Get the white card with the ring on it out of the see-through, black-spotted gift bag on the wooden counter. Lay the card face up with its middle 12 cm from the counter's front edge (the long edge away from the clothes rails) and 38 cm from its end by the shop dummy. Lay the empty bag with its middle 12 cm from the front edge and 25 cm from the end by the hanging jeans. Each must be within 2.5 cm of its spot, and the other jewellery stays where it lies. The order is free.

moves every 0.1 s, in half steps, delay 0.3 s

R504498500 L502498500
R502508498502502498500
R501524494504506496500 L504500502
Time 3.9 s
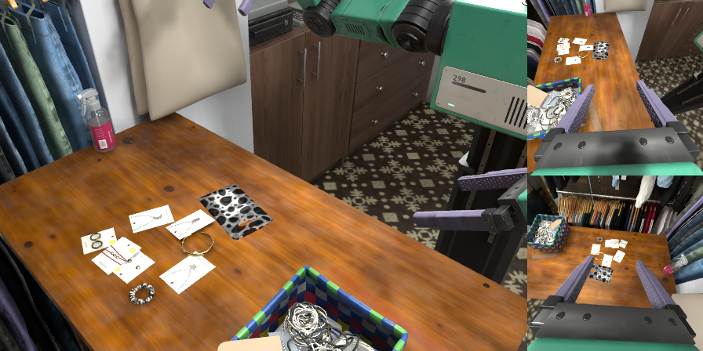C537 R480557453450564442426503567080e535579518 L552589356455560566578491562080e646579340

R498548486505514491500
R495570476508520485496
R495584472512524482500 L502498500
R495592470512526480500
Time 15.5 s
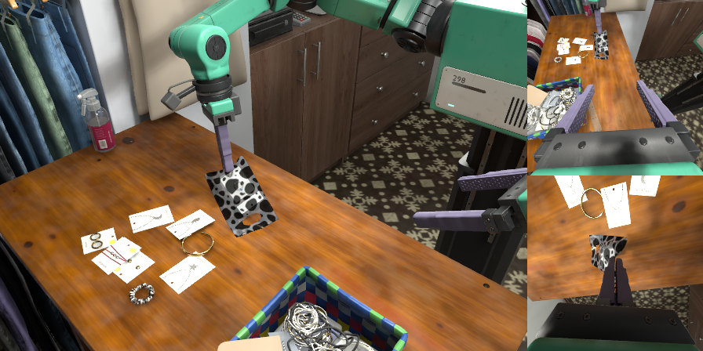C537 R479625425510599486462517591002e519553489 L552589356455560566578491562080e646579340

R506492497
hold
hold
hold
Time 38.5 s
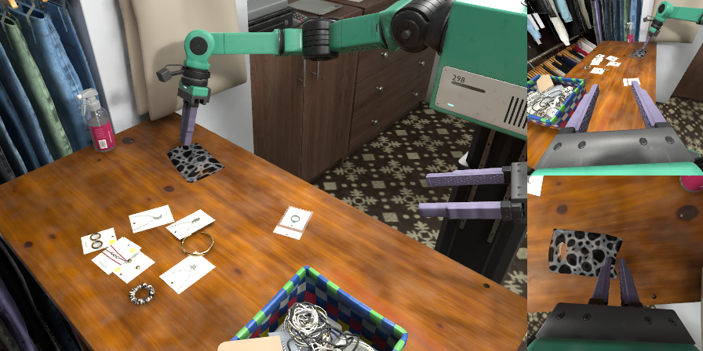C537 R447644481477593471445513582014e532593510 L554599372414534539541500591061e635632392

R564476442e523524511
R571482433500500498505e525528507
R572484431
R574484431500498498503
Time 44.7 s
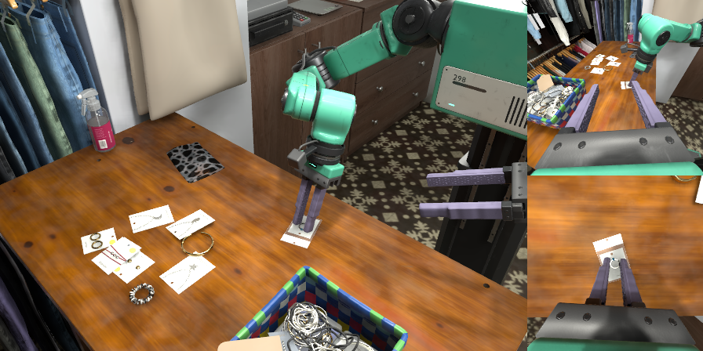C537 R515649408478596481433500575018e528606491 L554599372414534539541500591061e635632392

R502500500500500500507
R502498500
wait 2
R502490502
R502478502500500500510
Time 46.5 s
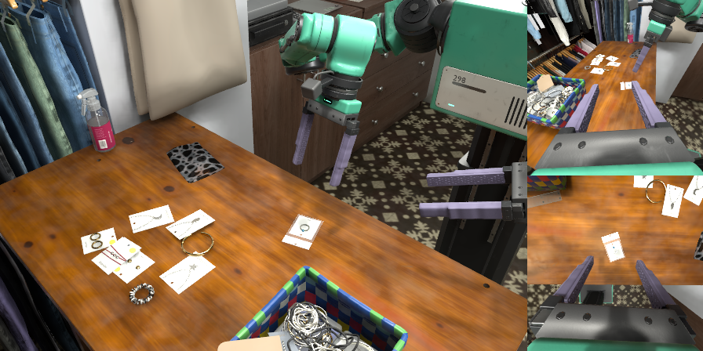C537 R520618412478595480433500575080e519591488 L554599372414534539541500591061e635632392

hold
hold
hold
hold
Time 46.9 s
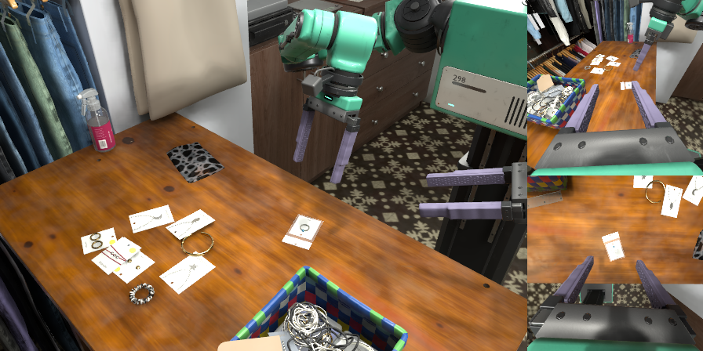C537 R520618412478596480433500575080e519590488 L554599372414534539541500591061e635632392

hold
hold
hold
hold
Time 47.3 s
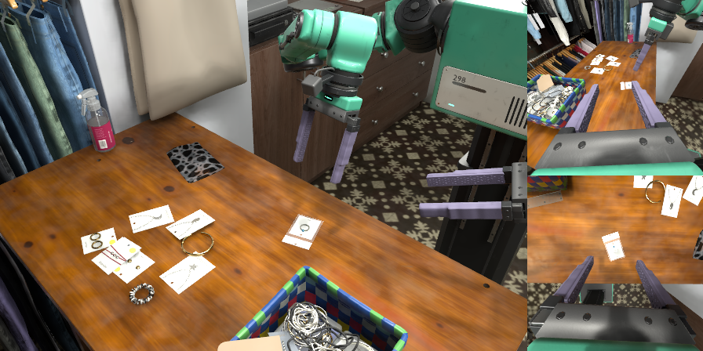C537 R520618412478596480433500575080e519590488 L554599372414534539541500591061e635632392

hold
hold
hold
hold
hold
hold
hold
R502498502
done
